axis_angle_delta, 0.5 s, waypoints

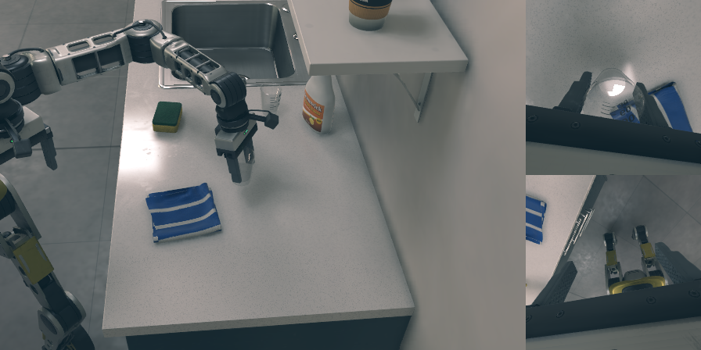R 339 41 1182, 0 0 -100, 0 -100 0, 110. L 483 473 995, 17 5 -98, 25 -97 -1, 59. Camera 1107 -289 1915, -43 58 -69, 78 63 4

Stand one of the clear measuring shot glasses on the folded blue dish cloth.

right position: 0.0 0.0 0.0
left position: -4.8 -14.3 -0.1; rotation: -0.84 0.55 0.04 0.5; gripper: 4.9
